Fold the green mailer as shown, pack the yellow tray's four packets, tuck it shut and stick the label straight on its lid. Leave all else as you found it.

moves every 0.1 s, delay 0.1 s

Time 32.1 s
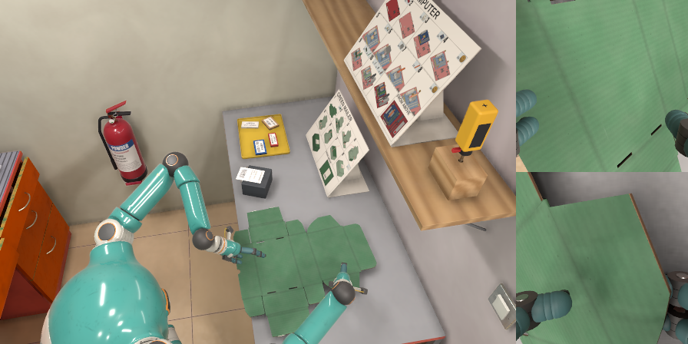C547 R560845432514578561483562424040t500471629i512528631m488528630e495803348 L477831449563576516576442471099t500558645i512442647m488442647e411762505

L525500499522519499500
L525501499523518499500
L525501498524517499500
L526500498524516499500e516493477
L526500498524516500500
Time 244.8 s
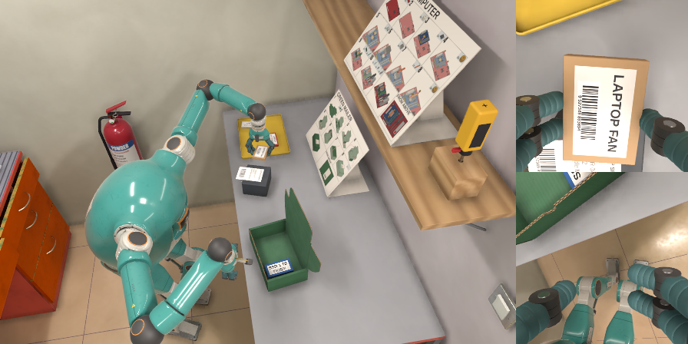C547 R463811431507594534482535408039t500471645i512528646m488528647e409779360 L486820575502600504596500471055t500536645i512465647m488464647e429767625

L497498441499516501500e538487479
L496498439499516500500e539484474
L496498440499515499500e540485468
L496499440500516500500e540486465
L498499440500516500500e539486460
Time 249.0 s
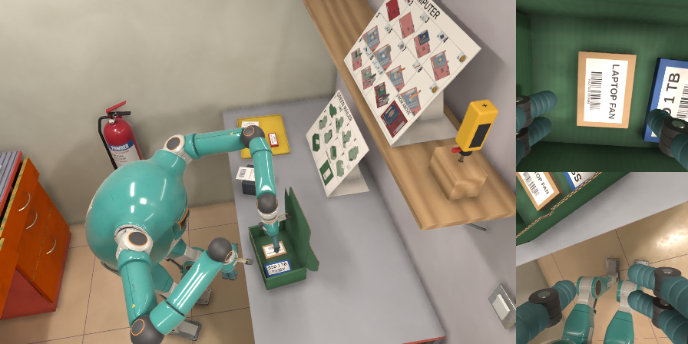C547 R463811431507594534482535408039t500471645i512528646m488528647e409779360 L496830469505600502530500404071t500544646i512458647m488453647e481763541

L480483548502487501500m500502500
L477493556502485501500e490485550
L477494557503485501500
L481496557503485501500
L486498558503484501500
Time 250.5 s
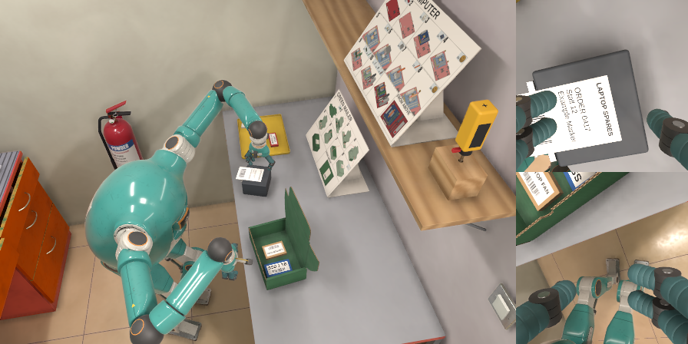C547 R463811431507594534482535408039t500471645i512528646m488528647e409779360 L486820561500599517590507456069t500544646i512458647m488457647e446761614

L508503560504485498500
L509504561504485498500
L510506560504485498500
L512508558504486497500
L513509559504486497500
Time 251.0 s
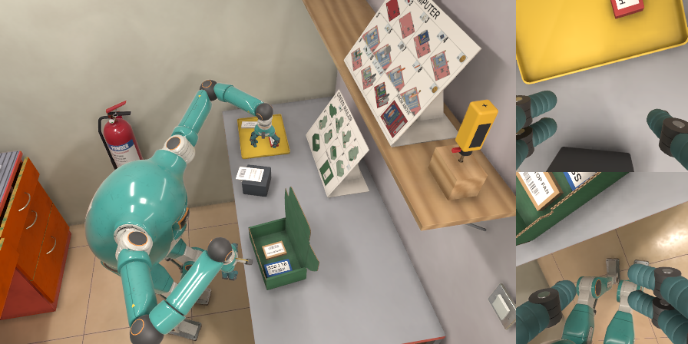C547 R463811431507594534482535408039t500471645i512528646m488528647e409779360 L492822594497597522599506484069t500544646i512458647m488457647e432767624

L513509560505485497500
L513509558505485496500
L512508554504487497500
L507505534503492498500
hold
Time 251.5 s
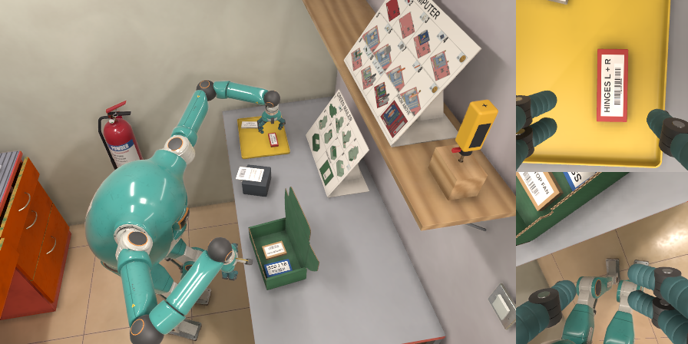C547 R463811431507594534482535408039t500471645i512528646m488528647e409779360 L499826626495596528599501512069t500544646i512458647m488457647e429768625

hold
hold
hold
hold
L500500500
L499500500e499504502
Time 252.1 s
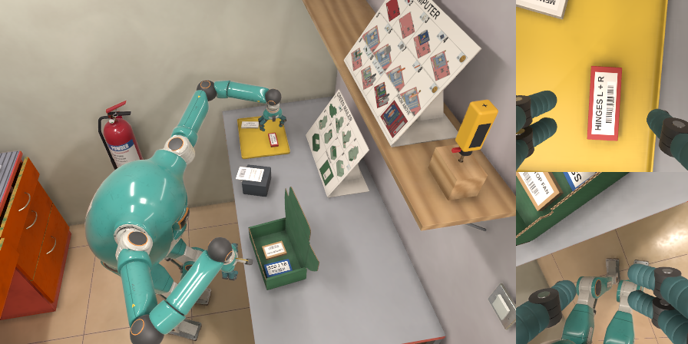C547 R463811431507594534482535408039t500471645i512528646m488528647e409779360 L500827629496596529599500514069t500544646i512458647m488457647e429768625

hold
hold
hold
hold
L502511501493500499500t500495500i500505500m500505500
L503521502486501498500
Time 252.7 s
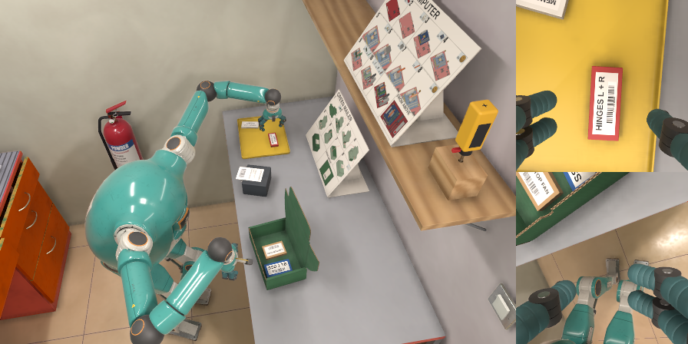C547 R463811431507594534482535408039t500471645i512528646m488528647e409779360 L500827629496596529599500514069t500544646i512458647m488457647e429769625

L503525503484501497500t500495500i500505500m500505500
L503525503485501497500t500497500
L502527502491501498500t500491498i500507499m500507499
L500528500t500497500i500502500m500502500
L500524500t500501500i500499500
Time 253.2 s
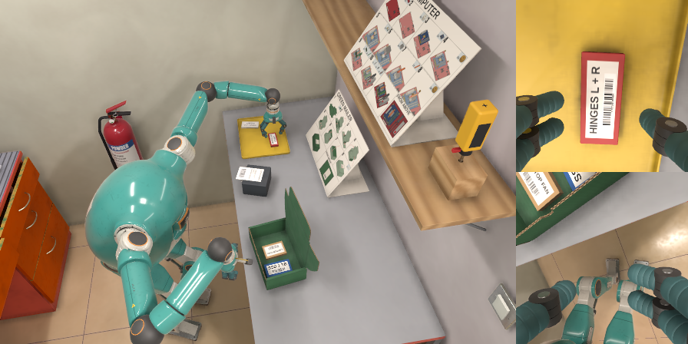C547 R463811431507594534482535408039t500471645i512528646m488528647e409779360 L501840630499600505599500513055t500536645i512464646m488464646e428770626

L500518500t500504501
L500509500m500499500
L500503500
L500502500
Lm500499501
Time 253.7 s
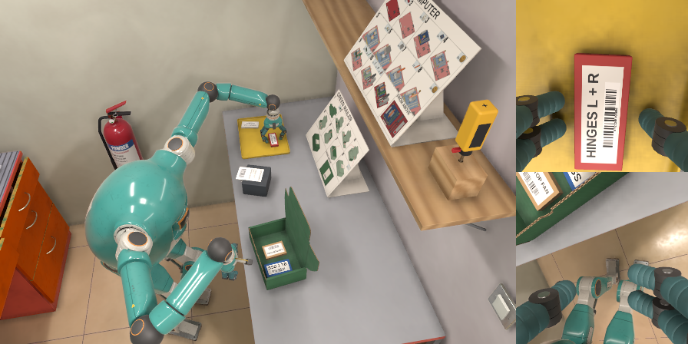C547 R463811431507594534482535408039t500471645i512528646m488528647e409779360 L501848630499600505599500513056t500537646i512464646m488465646e430770625

Lt500496500i500504500m500503501
Lt500495500i500505500m500504501
Lt500495500i500505500
Lt500495500i500505500m500505500
Lt500495500i500505500
Lt500495500i500505500
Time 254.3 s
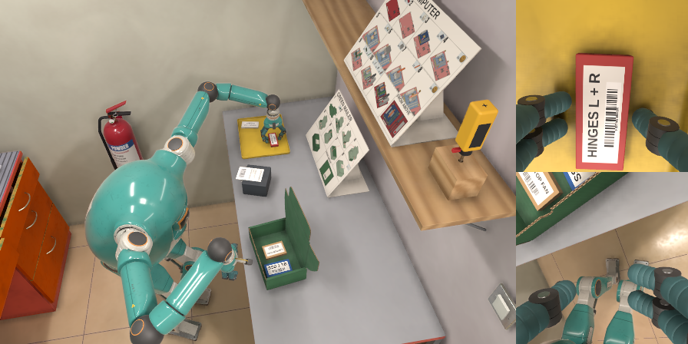C547 R463811431507594534482535408039t500471645i512528646m488528647e409779360 L501848630499600505599500513047t500531646i512470647m488466646e430770625

Lt500494500i500505500m500504501
Lt500494500i500505500m500504501
Lt500499500i500501500
Li500500499m500505500
Lm500505500
Lm500505500
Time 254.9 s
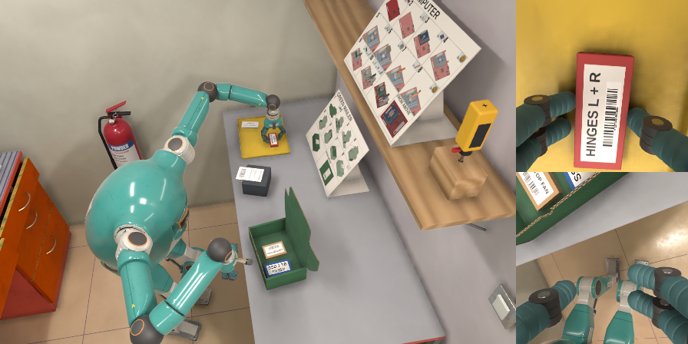C547 R463811431507594534482535408039t500471645i512528646m488528647e409779360 L501848630499600505599500513040t500528646i512472647m488469647e430770625

Li500500501m500505500
Li500499500m500505500
Lm500505500
Lt500497499i500502500m500502500
Lt500493498i500505499m500504499
Lt500489497i500508499m500507499
Li500508498m500508498
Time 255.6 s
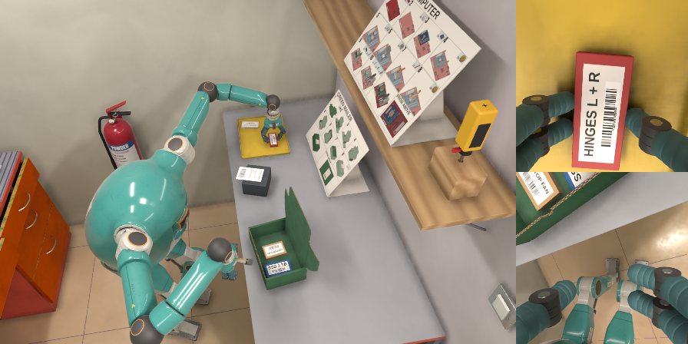C547 R463811431507594534482535408039t500471645i512528646m488528647e409779360 L501848630499600505599500513037t500525645i512472646m488471646e430770625

Li500509498m500508499
hold
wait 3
L500485500
L500469497
L497463483500504500500
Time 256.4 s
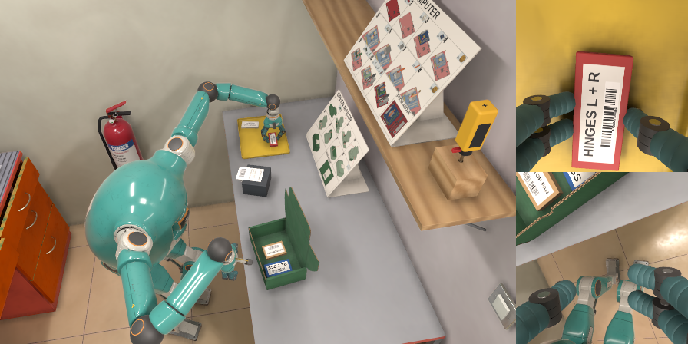C547 R463811431507594534482535408039t500471645i512528646m488528647e409779360 L501846630499600505599500513035t500525645i512473646m488472646e429770625

L492466466500508500500
L490472453500511500500
L488477446499513500500e495502502
L488479442499515501500e501502500
L488480442499514501500
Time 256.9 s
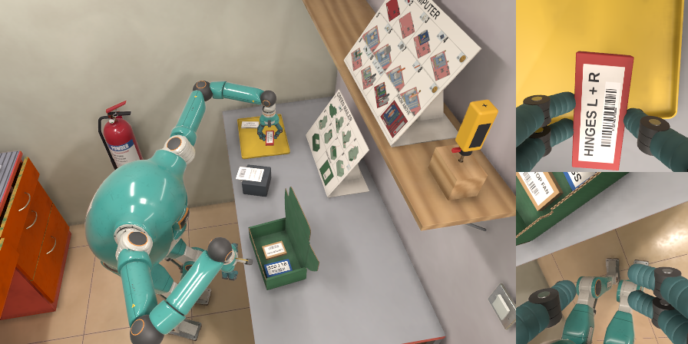C547 R463811431507594534482535408039t500471645i512528646m488528647e409779360 L497829610501600505600500496035t500525645i512473646m488472646e424769627

L488482442499514501500
L489484441499514500500
L491490439499514500500
L492496438499514501500
L493499438499514501500
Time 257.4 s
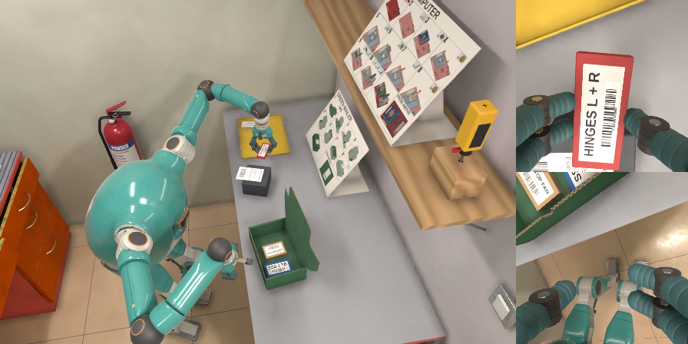C547 R463811431507594534482535408039t500471645i512528646m488528647e409779360 L490820581502600505596500472035t500525645i512473646m488472646e431767624

L493499438499514500500e535484478
L493498438499515500500
L493497438499514500500
L492499438499514500500
L493499438500514500500e538484457
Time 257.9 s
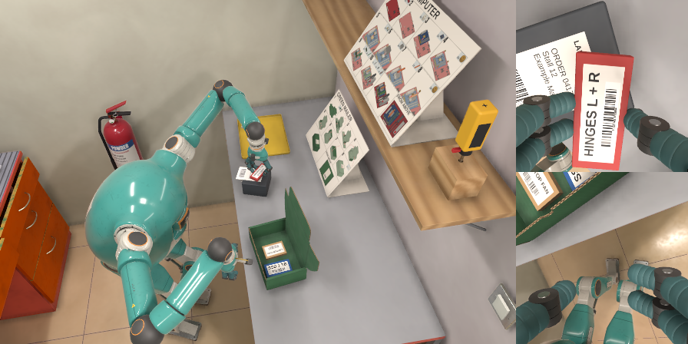C547 R463811431507594534482535408039t500471645i512528646m488528647e409779360 L484819544502600504584500445035t500525645i512473646m488472646e451758610

L498500438500514500500e536484451
L504502438499514500500e533489449
L507503438499514500500e530493445
L509503438499514500500
L513503440500515499500
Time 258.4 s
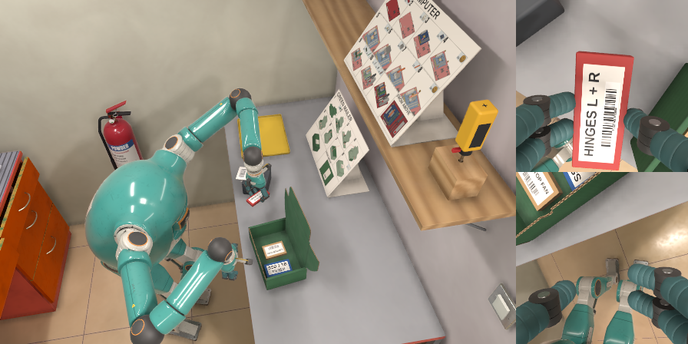C547 R463811431507594534482535408039t500471645i512528646m488528647e409779360 L483819510503600503566500425035t500525645i512473646m488472646e470752581

L518504441500515499500
L521504442499514499500
L521504443499514499500
L521504442500514499500e504510441
L520506442500513499500e499512441
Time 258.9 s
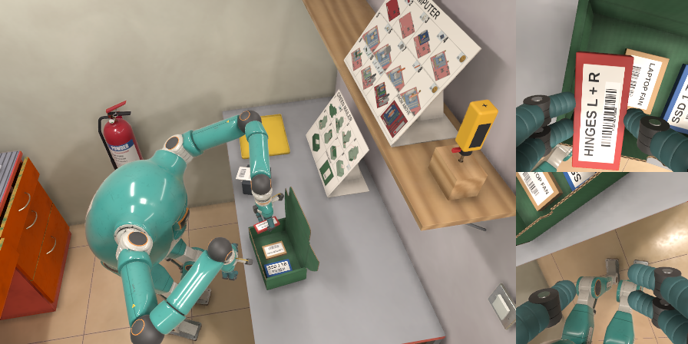C547 R463811431507594534482535408039t500471645i512528646m488528647e409779360 L492822476504600502543500409035t500525645i512473646m488472646e479756549

L519515446500510499500e497520443
L517528455500506499500e495525452
L511542472
L505548490
L502538500
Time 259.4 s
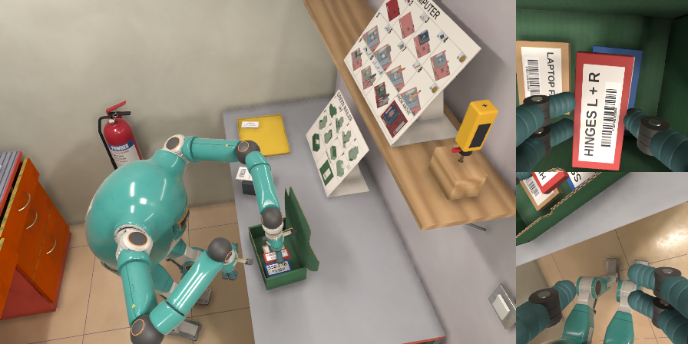C547 R463811431507594534482535408039t500471645i512528646m488528647e409779360 L500834450504600502528501404035t500525645i512473646m488472646e477767521

L501521501
L501509501
hold
hold
L500500500
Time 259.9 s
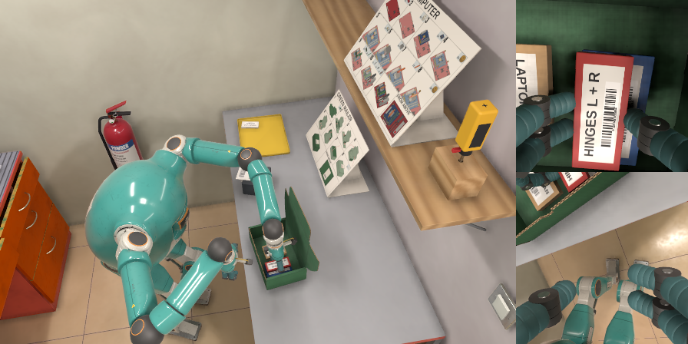C547 R463811431507594534482535408039t500471645i512528646m488528647e409779360 L500845450505600502528500404035t500525645i512473646m488472646e478773520

Lt500494499i500507499m500505499
Lt500498500i500502500m500502500
Lt500501500i500499500m500499500
Lt500502500i500498500m500498500
Lt500503500i500496500m500496500
Lt500504500i500496500m500495500
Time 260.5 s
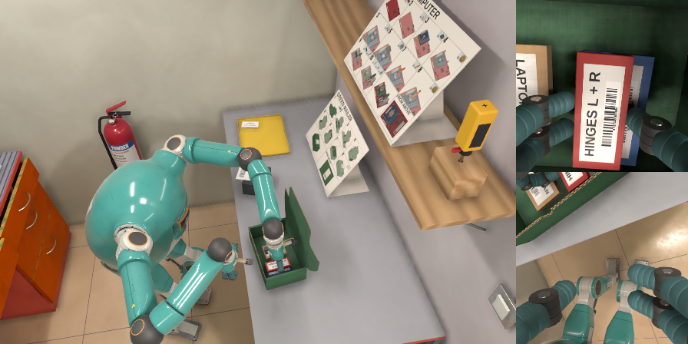C547 R463811431507594534482535408039t500471645i512528646m488528647e409779360 L500845450505600502528500404039t500527646i512471647m488471646e478773520

Lt500507500i500496500
Lm500498500
hold
hold
hold
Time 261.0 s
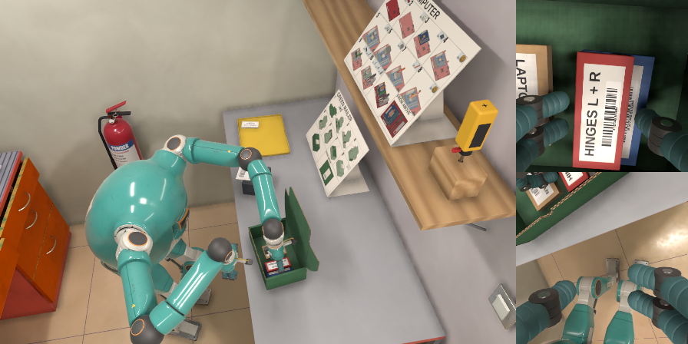C547 R463811431507594534482535408039t500471645i512528646m488528647e409779360 L500845450505600502528500404051t500534646i512467647m488467646e478773520

hold
L500496500
L500472501
L498448505
L493445520
L488455537500501500500
L483474550500502499500
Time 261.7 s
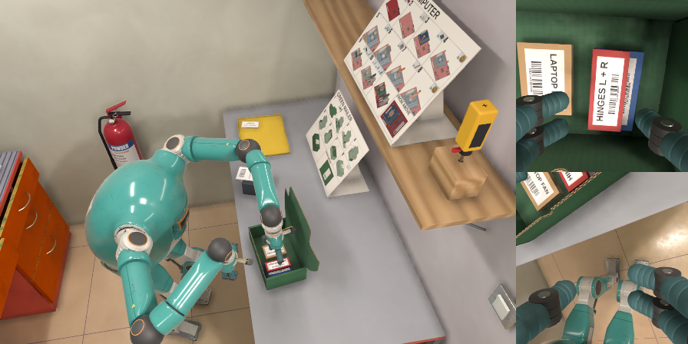C547 R463811431507594534482535408039t500471645i512528646m488528647e409779360 L499828454506600502528500404051t500535646i512467647m488467646e478763525

L480488558500503499500e500479563
L478495562500503499500
L478496562500503499500
L478496562501504499500
L479496562501504498500
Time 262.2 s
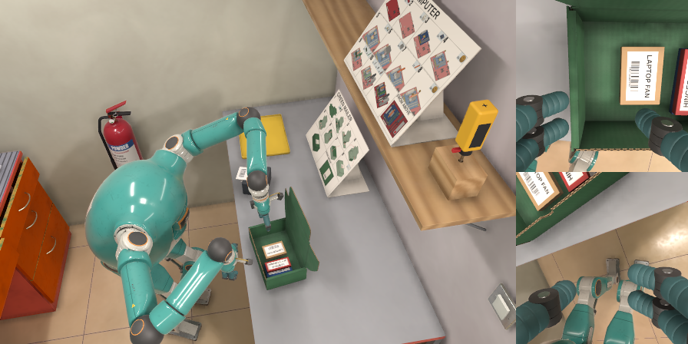C547 R463811431507594534482535408039t500471645i512528646m488528647e409779360 L489819485509600500523498403051t500535646i512467647m488467646e477753559

L485499563501503498500
L490501565501503499500e471504563
L492502565501504499500e464506562
L492501564500504499500
L492501565501503498500
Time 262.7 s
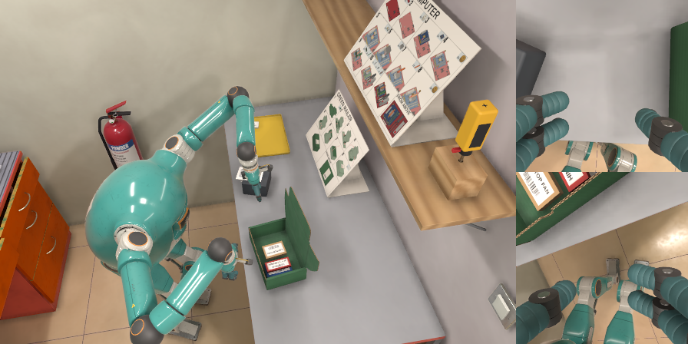C547 R463811431507594534482535408039t500471645i512528646m488528647e409779360 L483818517513599500517498401051t500535646i512467647m488467646e464754595

L492502566501503498500
L493502566501504498500
L493502565501503498500
L493502566501503498500
L492502565501504498500e435524522
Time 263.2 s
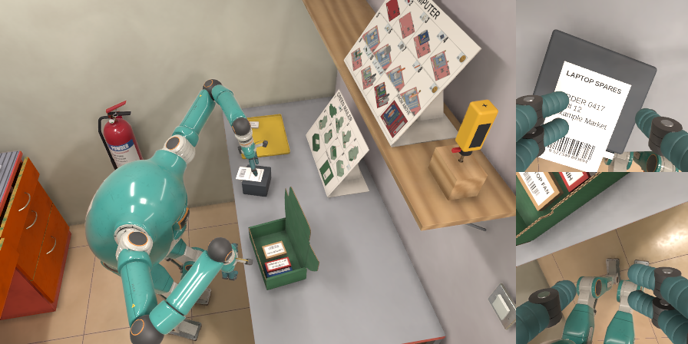C547 R463811431507594534482535408039t500471645i512528646m488528647e409779360 L479819557517598499509497400051t500535646i512467647m488467646e433765623

L493502566501504498500
L494503565501503498500
L494505565501503498500e450517502
L495505565501504497500e457517499
L495505564501504498500e468513497
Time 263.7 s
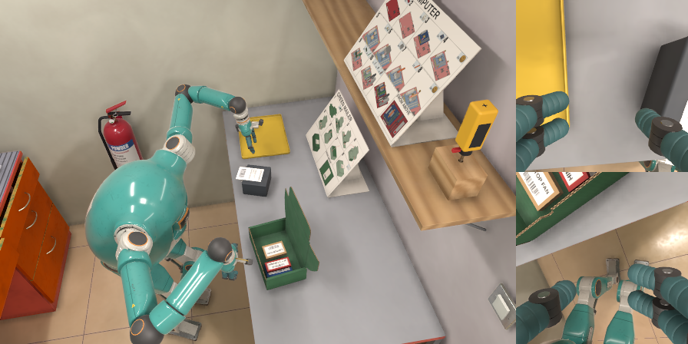C547 R463811431507594534482535408039t500471645i512528646m488528647e409779360 L477821593521598498503497400051t500535646i512467647m488467646e400777630

L495506565502503498500e474509496
L495506565502503497500e482510497
L495506565501504497500e485503497
L495506565501504498500
L495506564502503498500
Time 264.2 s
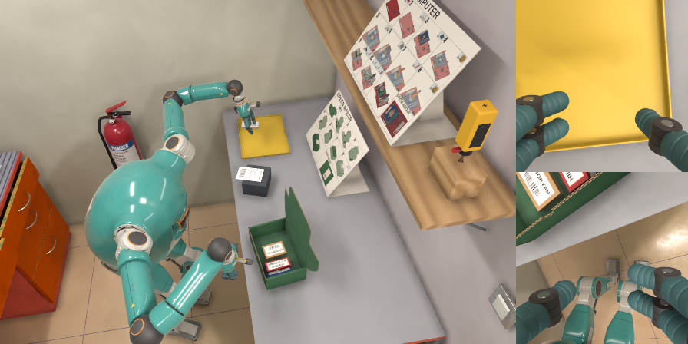C547 R463810431507594534482535408039t500471645i512528646m488528647e409779360 L475824629526597497496498400051t500535646i512467647m488467646e386782629

L495505565502503498500e507502502
L495505561502504498500
L498503536
L500501512
hold
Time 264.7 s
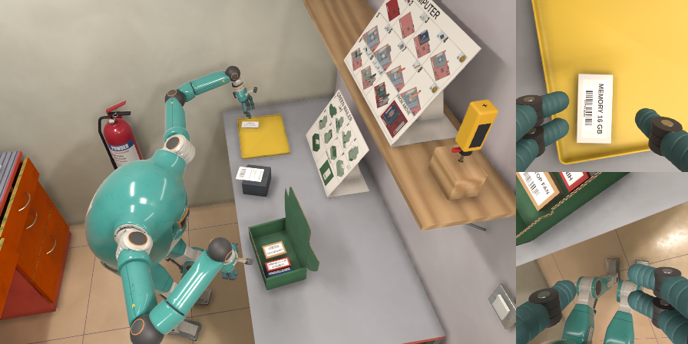C547 R463811431507594534482535408039t500471645i512528646m488528647e409779360 L473827660529596496490499401051t500535646i512467647m488467646e390782629

hold
L500511500501499506500t500503500i500497500m500497500
L498521501501499513500
L498525501501499516500m500498500
L498525501501498515500e524493502
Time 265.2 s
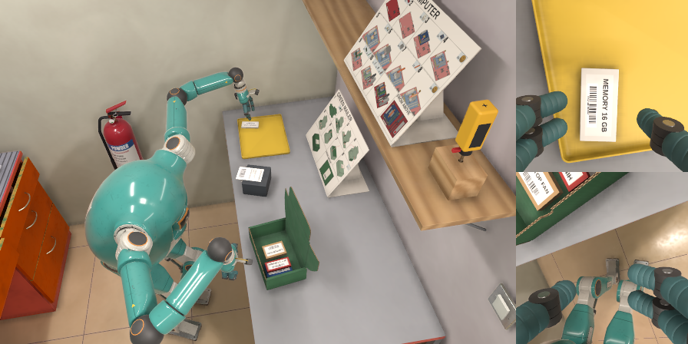C547 R463811431507594534482535408039t500471645i512528646m488528647e409779360 L473831660520598498491500400055t500536646i512465647m488465646e393779630

L498527501501499509500e516500502
L499528501500500503500e507503501
L500524500e501504500
L500518500
L500510500
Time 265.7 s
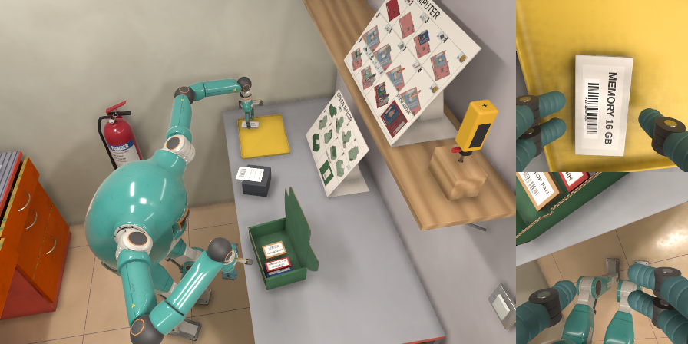C547 R463811431507594534482535408039t500471645i512528646m488528647e409779360 L472846661505600499492500400056t500537646i512464647m488464646e401779631

hold
hold
hold
Lt500495500i500505500m500505501
hold
Lt500495500i500505500
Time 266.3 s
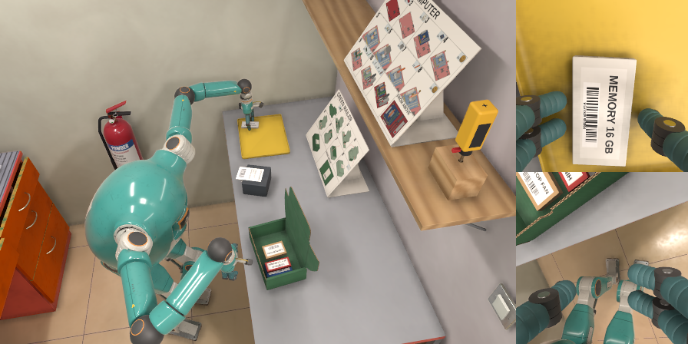C547 R463811431507594534482535408039t500471645i512528646m488528647e409779360 L472848661505600500492500400055t500537646i512465647m488464646e401779631

L500502499t500495500i500505500m500505500
Lt500495500i500505500
Lt500495500i500505500m500505500
Lt500499500i500501500m500505500
Lm500505500
Lm500505500
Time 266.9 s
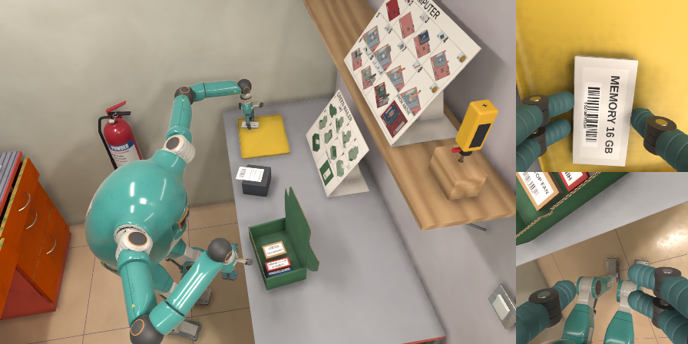C547 R463811431507594534482535408039t500471645i512528646m488528647e409779360 L472848661505600500492500400044t500531646i512471647m488469646e401779631

hold
Lm500505500
hold
Lt500498499m500501500
Lt500494499i500504499m500502500
Lt500490498i500507498m500505499
Lt500489497i500509498m500508499
hold
Li500509498
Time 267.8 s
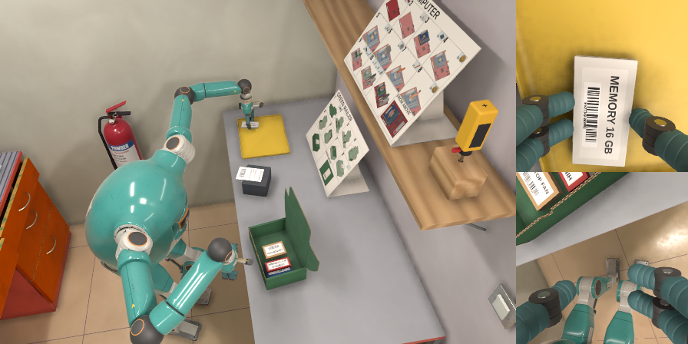C547 R463811431507594534482535408039t500471645i512528646m488528647e409779360 L472848661505600500492500400041t500529645i512472647m488471646e401779631

Lt500491498
hold
L500501500
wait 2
L500485499
L501470496
L502467481500499500500e492497499
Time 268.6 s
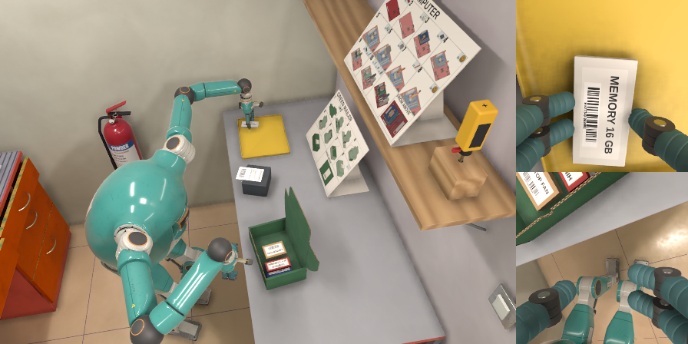C547 R463811431507594534482535408039t500471645i512528646m488528647e409779360 L472847661505600500492500400040t500529645i512472647m488471646e401778630

L503472465500498500500e489500499
L504478451500497500500e490499499
L505485443499496500500e492498499
L506488439499497500500e496498499
L506488439499497500500e503498500
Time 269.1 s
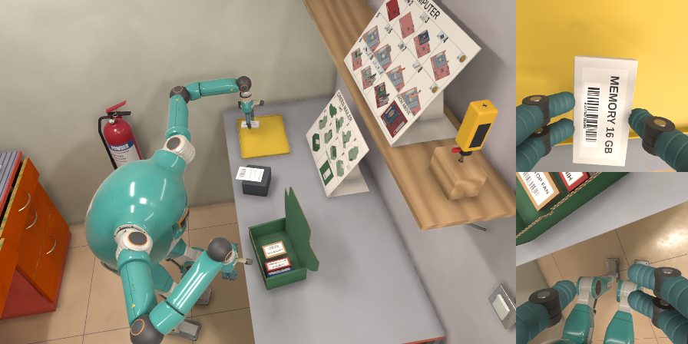C547 R463811431507594534482535408039t500471645i512528646m488528647e409779360 L473831640506600500496500400040t500529645i512472647m488472647e395777630

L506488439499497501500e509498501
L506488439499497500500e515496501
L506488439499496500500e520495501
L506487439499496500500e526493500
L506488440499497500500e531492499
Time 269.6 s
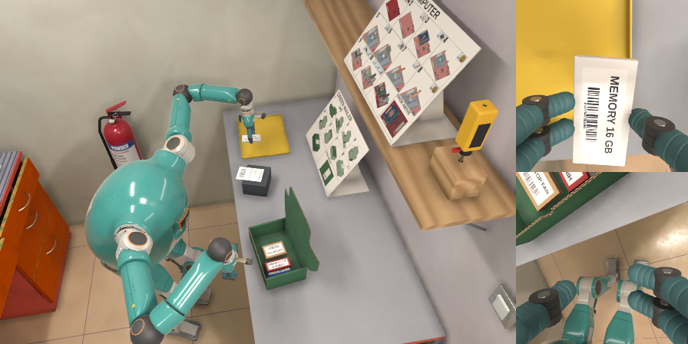C547 R463811431507594534482535408039t500471645i512528646m488528647e409779360 L475825606505600501502500400040t500529645i512472647m488472647e401775630

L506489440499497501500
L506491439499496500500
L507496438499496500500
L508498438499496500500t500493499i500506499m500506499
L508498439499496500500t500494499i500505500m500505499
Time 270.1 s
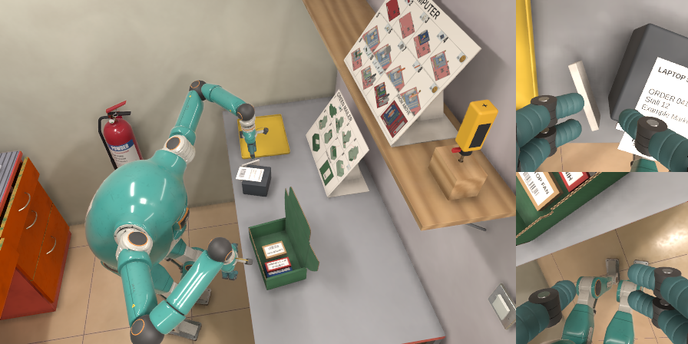C547 R463811431507594534482535408039t500471645i512528646m488528647e409779360 L477820573505600501509500400025t500521643i512479645m488477645e423768627

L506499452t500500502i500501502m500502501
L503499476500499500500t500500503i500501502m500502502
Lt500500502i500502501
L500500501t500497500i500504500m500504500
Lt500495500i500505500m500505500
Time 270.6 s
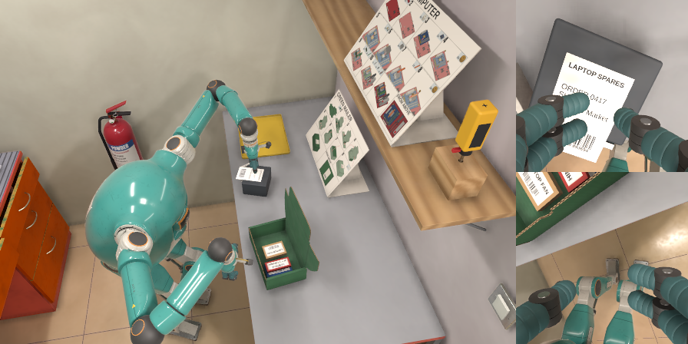C547 R463811431507594534482535408039t500471645i512528646m488528647e409779360 L479819553505600501513501401018t500517645i512483646m488482647e441763618

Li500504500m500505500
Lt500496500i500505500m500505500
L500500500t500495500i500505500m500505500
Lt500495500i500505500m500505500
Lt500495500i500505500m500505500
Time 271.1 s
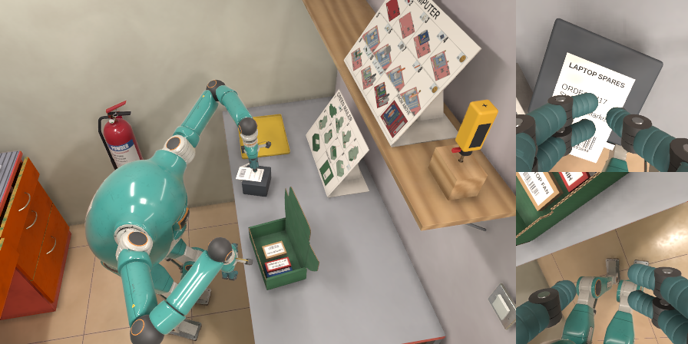C547 R463811431507594534482535408039t500471645i512528646m488528647e409779360 L479819553505600501513500401005t500511645i512490647m488488647e441764619

L499500505t500509500i500492500m500493500
L498500518t500518500i500482500m500483500
L497500530t500524500i500480500m500481500
L497501534t500524500i500476500m500476500
L497501534t500516500
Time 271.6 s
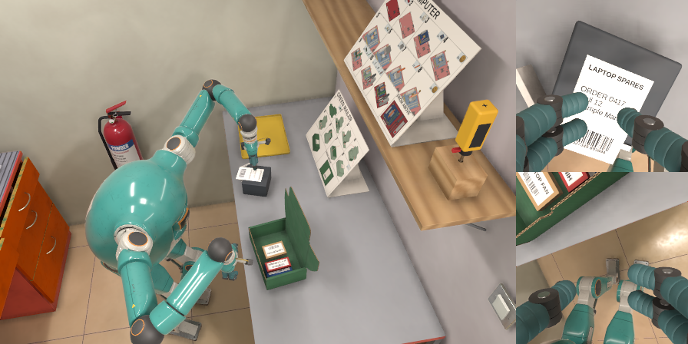C547 R463811431507594534482535408039t500471645i512528646m488528647e409779360 L479819558505600501512500401022t500520646i512481647m488481647e434765622

L497501533
L497501533
L497500534
L497500528
L498501514e490506503
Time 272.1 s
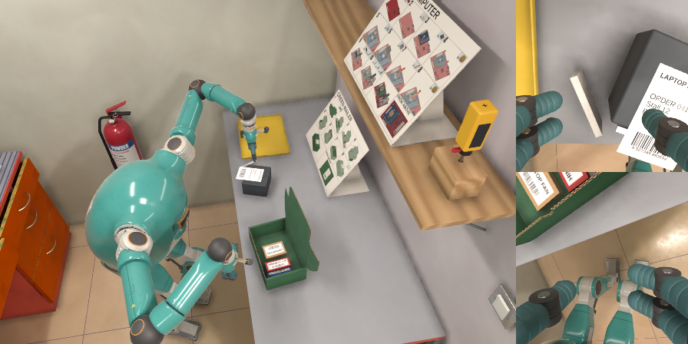C547 R463811431507594534482535408039t500471645i512528646m488528647e409779360 L478820579505600500512500401061t500540646i512462647m488461647e418768628

hold
hold
L500500500
L499501501499498500500t500493500i500507500m500507500
L496506502495494499500t500488500i500512500m500512500
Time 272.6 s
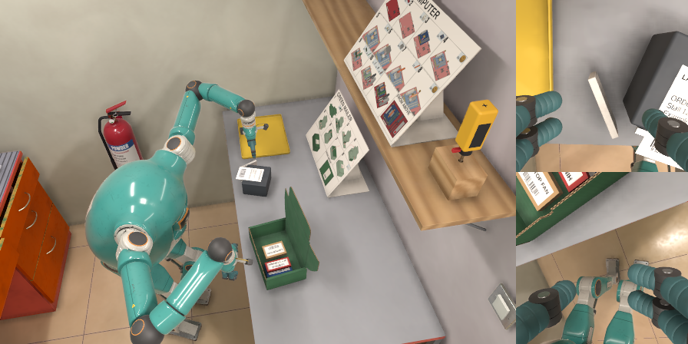C547 R463811431507594534482535408039t500471645i512528646m488528647e409779360 L477820582505600501512500401062t500540646i512462647m488461647e416770628

L493510504491491498500t500488500i500512500m500512500
L491511505489490497500t500498500i500502500m500502500
L491510505489490497500t500491498i500507499m500507499
L491511504490490498500t500498500i500501500m500502500
L492511504490490498500t500490497i500507498m500508498
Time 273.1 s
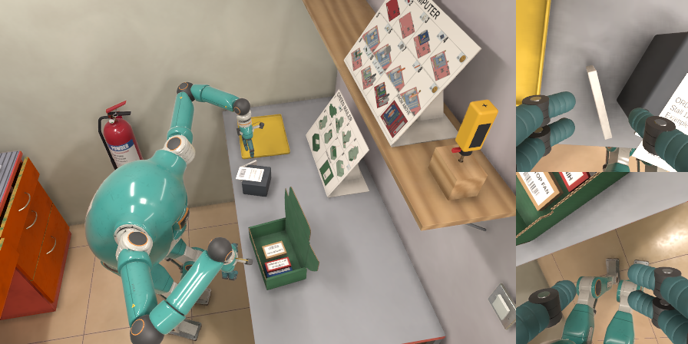C547 R463811431507594534482535408039t500471645i512528646m488528647e409779360 L474824584509599488526486404041t500529646i512472647m488471647e403773630

L492511504489490497500t500500501i500501500m500502500
L491511505489490497500t500496499i500504499m500504499
L491511505490490498500t500502501i500499501m500499501
L493509504492492498500i500500501e480510496
L497505502496496499500e490507498
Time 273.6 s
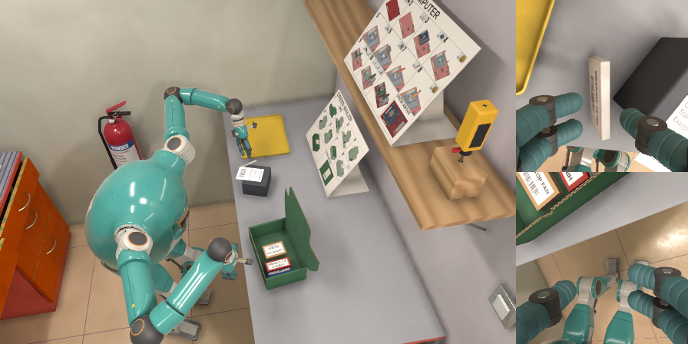C547 R463811431507594534482535408039t500471645i512528646m488528647e409779360 L469831586518593469544465417028t500522645i512477646m488478646e388777629

Le497503500
L500500500
L500500500500500500500
L500504499
L502512496
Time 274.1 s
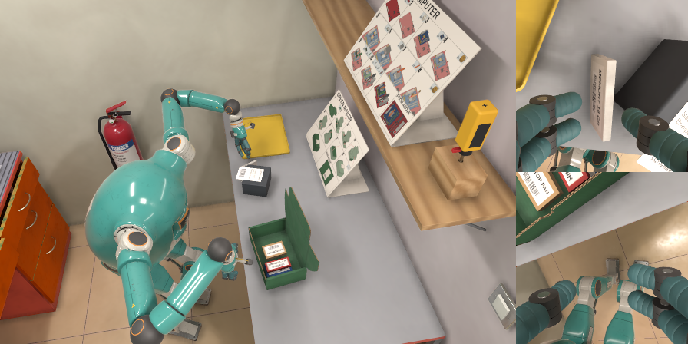C547 R463811431507594534482535408039t500471645i512528646m488528647e409779360 L469832587520592466546461420030t500524645i512477647m488476647e385779628

L504518493
L505519492
L504518493
L503514495e508501501
L502510497e505502501
